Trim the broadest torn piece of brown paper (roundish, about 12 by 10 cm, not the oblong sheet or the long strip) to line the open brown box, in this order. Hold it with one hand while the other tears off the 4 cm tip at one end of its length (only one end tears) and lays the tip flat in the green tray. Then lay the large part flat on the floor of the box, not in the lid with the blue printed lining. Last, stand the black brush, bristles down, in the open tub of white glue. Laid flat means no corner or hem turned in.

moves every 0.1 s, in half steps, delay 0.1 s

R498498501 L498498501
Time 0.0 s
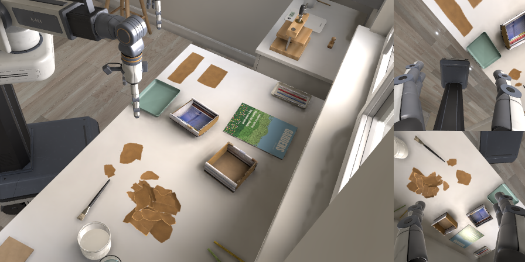C549 R475702456501600499470501596126t500425646i512574647m488574647e453647468 L482703578501600500529500404126t500575645i512426647m488426647e457647582

R498500501 L498502501
R498510501e500514500 L498510501e501512502
R498524501e500526500 L498524501e500526500
R498536501e498538501 L498536501e498538501
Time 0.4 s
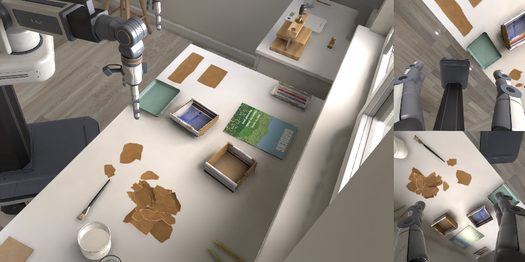C549 R475706456501600500470501596126t500425646i512574647m488574647e453650468 L482707577500600500529500404126t500575645i512426647m488426647e457650582

R498544501e498546501 L498546501e498546501
R499550503e498550501 L498550501e498552501
R499546503e498548501 L499546503e500548500
R498544501e498546501 L499544503e500546500
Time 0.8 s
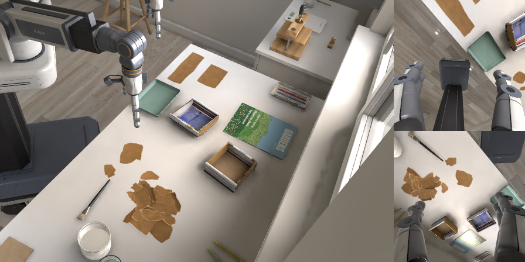C549 R475716456501600500470500596126t500425646i512574647m488574647e453661468 L482717577500600500529500404126t500575645i512426647m488426647e457661582

R498540501e500544500 L498542501e500544500
R498542501e500544500 L498542501e500544500
R498538501e498540501 L498538501e498540501
R498538501e500542500 L498540501e500542500
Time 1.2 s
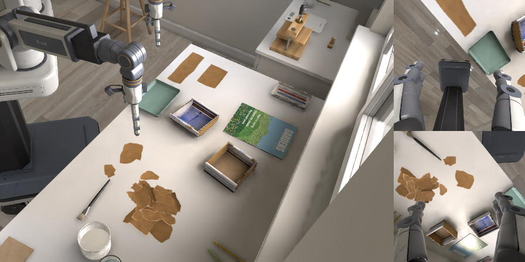C549 R475725456501600500470501596126t500425646i512574647m488574647e453670468 L482726577500600500529500404126t500575645i512426647m488426647e457670582

R498540501e500544500 L498540501e500544500
R498542501e500544500 L498540501e500544500
R498540501e500544500 L498540501e500544500
R498538501e500540500 L498538501e500542500
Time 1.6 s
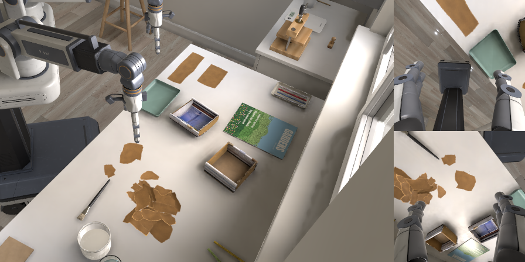C549 R475736456501600500471501596126t500425646i512574647m488574647e453680468 L482737577500600500529500404126t500575645i512426647m488426647e457680582

R499530503e500534500 L498530501e500534500
R499516503e500522500 L499518503e500522500
R498504501
hold
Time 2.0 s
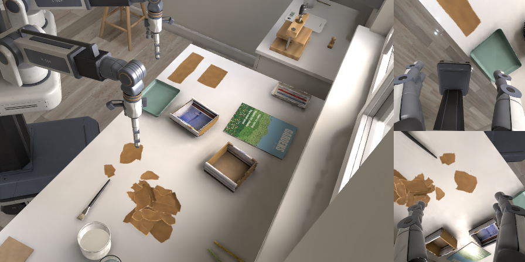C549 R475739456501600500470501596126t500425646i512574647m488574647e453685468 L482740578500600500529500404126t500575645i512426647m488426647e457685582

L498498501
hold
hold
R499508504497500499500t500506500i500494500m500494500 L496502495497506499500t500494500i500506500m500506500
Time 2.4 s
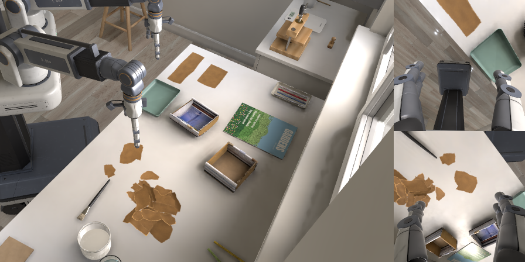C549 R475740456501600499471501596126t500425646i512573647m488573647e453685468 L482740577501600500529500404126t500575645i512426647m488426647e457685582

R499520511495498497500t500512500i500488500m500488500 L495504489493514498500t500488500i500512500m500512500
R500538519491498497500t500511500i500489500m500489500 L493510477489526497500t500488500i500512500m500512500
R503554524486498496500t500509499i500490499m500490499 L490514469484538495500t500490500i500511500m500511500
R504570528481496493500t500507500i500489500m500489500 L489518459479548494500t500493500i500511500m500511500
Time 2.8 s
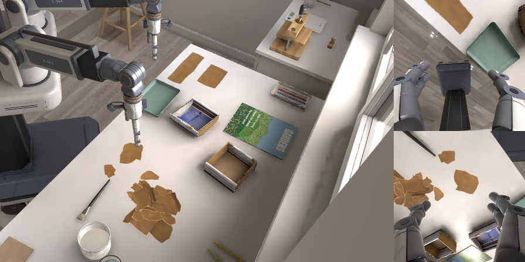C549 R476748459503600493469507595106t500438646i512561647m488561647e452692474 L481743573502600492511492401105t500562646i512439647m488439647e455687582

R504578532479496492500t500506500i500489500m500489500 L486520454476554491500t500495500i500511500m500511500
R502574533479496494500t500506500i500488500m500488500 L485518452476556489500t500495500i500511500m500511500
R502562527484496495500t500507500i500489500m500489500 L485516450477556486500t500494500i500511500m500511500
R502544518488496495500t500507500i500489500m500489500 L485516450476554482500t500492500i500504500m500504500
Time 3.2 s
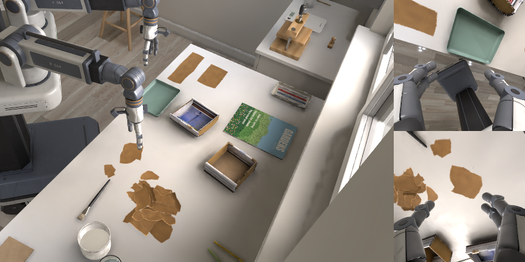C549 R477765465508597478467523591082t500447646i512545647m488545647e448705486 L477748560503596472464475410083t500554646i512454647m488454647e452692582

R500526513492498496500t500508500i500488500m500488500 L483516451473552481500t500492500i500504500m500504500
R500510506t500509500i500488500m500488500 L481514452473552479500t500491500
R499502503t500509500i500488500m500488500 L479516452474552477500t500496500i500507500m500507500
Rt500509500i500488500m500488500 L477516453473550475500t500501500i500501500m500501500
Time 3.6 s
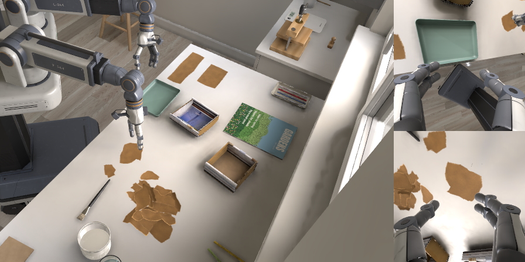C549 R477768467509597476467526591058t500457646i512532647m488532647e447709489 L473751549503588453429469437070t500546646i512458647m488458647e447699582

Rt500509500i500488500m500488500 L478516455473550473500t500498500
Rt500512500i500487500m500487500 L476518455472548471500t500491499i500506499m500506499
Rt500512500i500494500m500494500 L474520456472546469500t500498500i500499500m500499500
Rt500512500i500494500m500494500 L472522456470544465500
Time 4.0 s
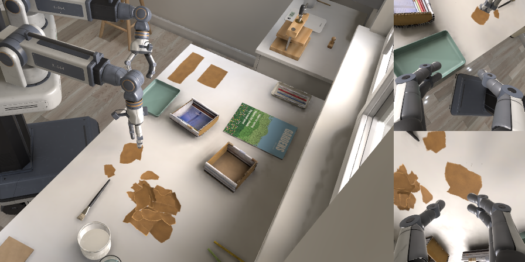C549 R477768467509597476467526591035t500468646i512520647m488520647e447709489 L469755540502578437409476467063t500541646i512461646m488461646e443708582

Rt500513500i500496500m500496500 L469526460470540463500t500503500
Rt500503499i500497499m500497499 L465530463471538461500
Rt500512495i500489496m500489496 L463534463470534457500
Rt500503499i500499499m500499499 L458542467469530455500
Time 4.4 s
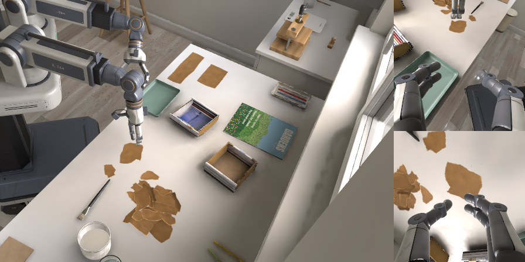C549 R477768467509597476467526591014t500481644i512512645m488512645e447709489 L461762530503559420400505500070t500544646i512457647m488457647e436721583

Rt500511497i500494498m500494498 L454550472471528453500
Rt500515494i500490496m500490496 L449556478472522450500
Rt500499502i500504502m500504502 L447562483473516448500
Rt500494504i500507503m500507503 L446564489479510452500
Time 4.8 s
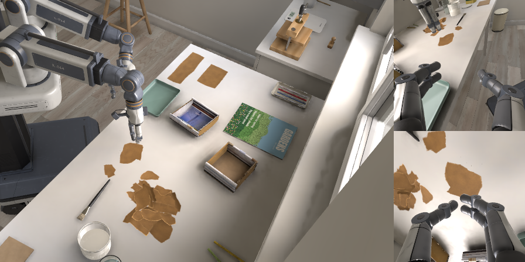C549 R477768467509597476467526591000t500492641i512507643m488507643e447709489 L452773525507542410408538510070t500544646i512457647m488457647e424739585

L452558494485504459500
L464542499490502469500
L477528501494500481500
L490514501497500490500
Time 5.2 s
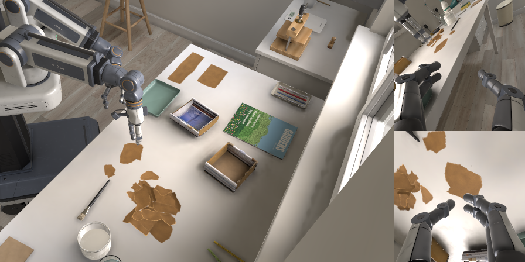C549 R477768467509597476467526591016t500483646i512516647m488516647e447709489 L444783525515531406419559507070t500544646i512457647m488457647e414751586

hold
hold
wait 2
L498496501
R498496501
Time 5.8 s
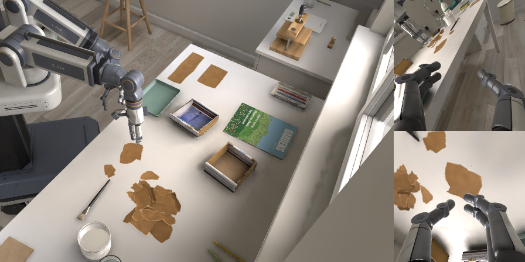C549 R477768467509597476467526591016t500483646i512516647m488516647e447709489 L444784525515531406420560507070t500544646i512457647m488457647e414752586

L498496501
hold
hold
hold
R500510500
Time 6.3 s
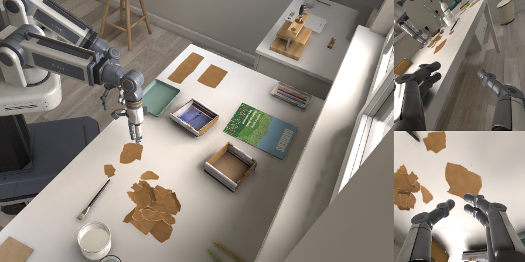C549 R477768467509597476467526591016t500483646i512516647m488516647e447709489 L444783525515531406420560507070t500544646i512457647m488457647e413752586

R500522500
R501536502
R501540502
R500534500
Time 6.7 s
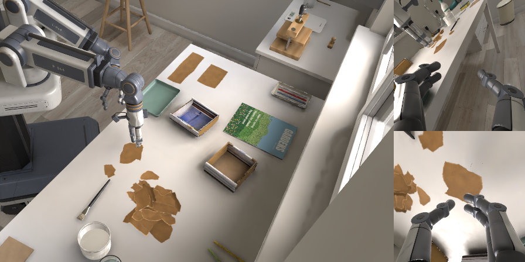C549 R478774467509597476467526591016t500483646i512516647m488516647e448714489 L444783525515531406420560507070t500544646i512457647m488457647e413752586

R500520500500502500500
R498508501
hold
hold
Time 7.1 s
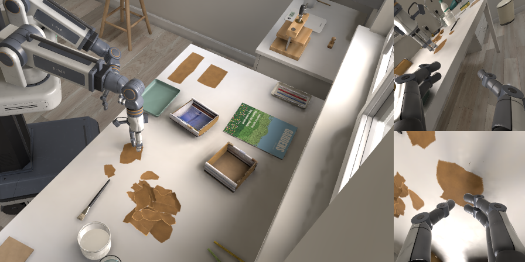C549 R478778467509597476468526591016t500483646i512516647m488516647e448717489 L444783525515531406420560507070t500544646i512457647m488457647e413752586

hold
R500500500
R500504500
R498508501
R499510503
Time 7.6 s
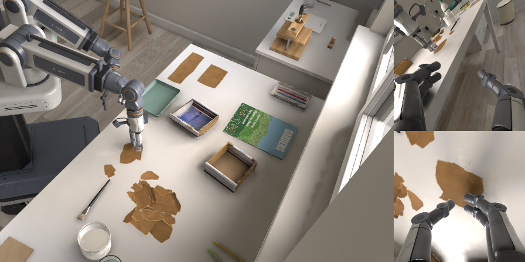C549 R478780467509597476468526591016t500483646i512516647m488516647e448718489 L444783525515531406420560507070t500544646i512457647m488457647e413752586

R499510503
R498508501
R500498500
hold
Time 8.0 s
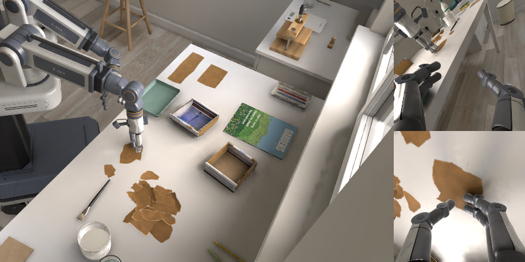C549 R478781467509597476468526591015t500483646i512516647m488515647e448719489 L444783525515531406420560507070t500544646i512457647m488457647e413752586

hold
R498498501
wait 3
Rm500501500
R498500501i500501500
R498502501500502500500
R497500503500508500500
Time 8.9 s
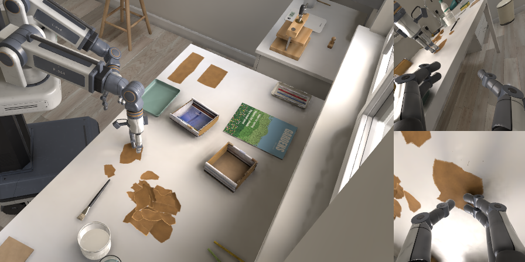C549 R478781467509597476469526592015t500483646i512515646m488515646e448719489 L444783525515531406420560507070t500544646i512457647m488457647e413752586

R492500509498516501500m500502501
R490502516498524501500i500502501
R489504520500532500500m500503501
R488504521500536500500
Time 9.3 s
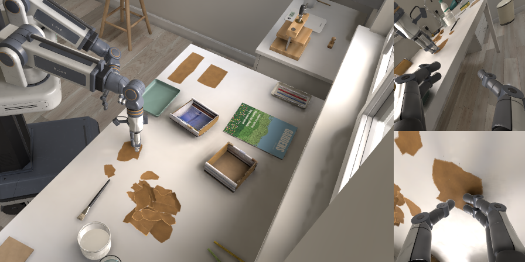C549 R476781470504597474487526596013t500483646i512513646m488513645e449719492 L444783525515531406420560507070t500544646i512457647m488457647e413752586

R486504523501538502500i500504502m500505502
R487506525501538502500i500506502
R487506525500538500500m500507503
R485506526500538500500i500508503
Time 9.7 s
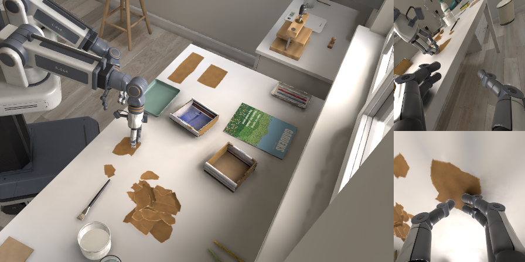C549 R473781474498597474511526596012t500483646i512512645m488512645e450719496 L444783525515531406420560507070t500544646i512457647m488457647e413752586

R485506526500538500500i500509503m500509504
R485506526501538502500i500510503m500510504
R486508528501538502500m500511504
R487506527500538500500i500511504m500512504
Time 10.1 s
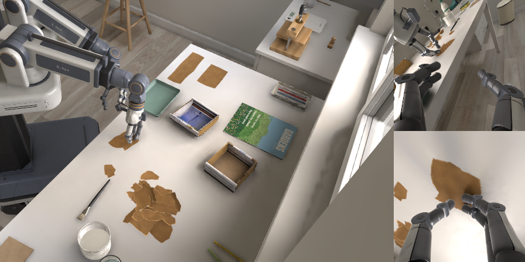C549 R470781480490597476540526588012t500483646i512512645m488512645e451719499 L444783525515531406420560507070t500544646i512457647m488457647e413752586

R486506529501538502500i500512504m500513504
R486508529501538502500i500512504m500513504
R488508529501538502500i500512504m500513504
R486506529501538502500i500513504m500514504
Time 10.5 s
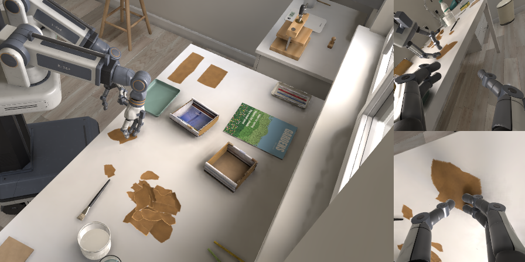C549 R468781485484597479560526575013t500483646i512513646m488513646e452719502 L444783525515531406420560507070t500544646i512457647m488457647e413752586

R488506529500536500500i500513504m500514504
R488506529500536500500i500513504m500514504
R489506531503538501500
R489506531503538501500i500513503
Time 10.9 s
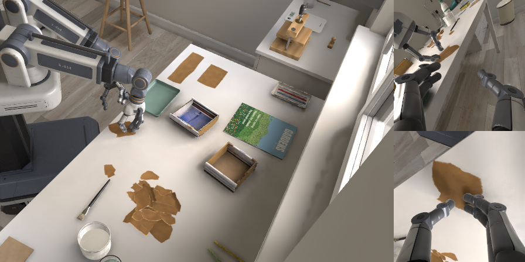C549 R465781491480597484579526556016t500483646i512516647m488517646e453719504 L444783525515531406420560507070t500544646i512457647m488457647e413752586

R489506531501538502500i500512503
R489506531501538502500
R489506533500538500500
R489504533500536500500i500509502m500509503
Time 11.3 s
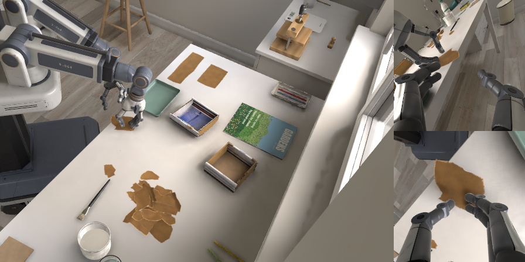C549 R463780498476597491592525529019t500483646i512519647m488519647e453719505 L444783525515531406420560507070t500544646i512457647m488457647e413752586

R488504535501530502500i500508502m500508503
R488504535501526502500i500506502m500506503
R489502531503518501500i500504502m500505502
R493502523503510501500i500503502m500504502
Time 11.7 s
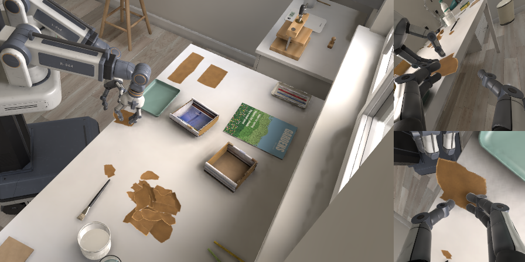C549 R461780504475597496596525514021t500483646i512522648m488521648e451718508 L444783525515531406420560507070t500544646i512457647m488457647e413752586

R496504514i500501501m500502501
R498504507i500500501
Ri500499500m500501500
Rm500501500
Ri500499500m500500499
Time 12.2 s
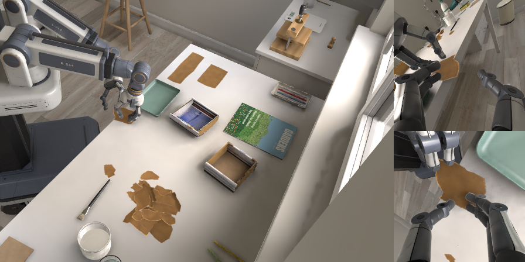C549 R461780506475597496596525513019t500483646i512519648m488519648e451718509 L444783525515531406420560507070t500544646i512457647m488457647e413752586

R498500501i500499500m500499500
R498500501i500499499m500499500 L499498498
R498502501i500499499m500498500 L503498495
Ri500499499m500498499 L508500487
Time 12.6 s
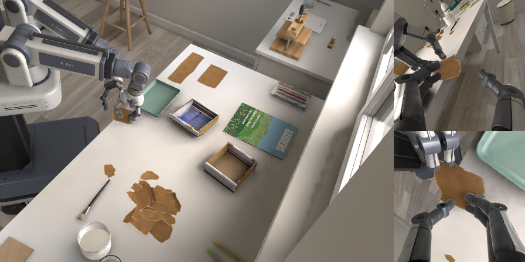C549 R461780506475597496596526513017t500483646i512518647m488517647e451719509 L444783524515531406420560507070t500544646i512457647m488457647e414752585

Ri500499500 L514502479
Ri500499500m500499500 L516502472
R498500501i500499500 L516502470
L515502474
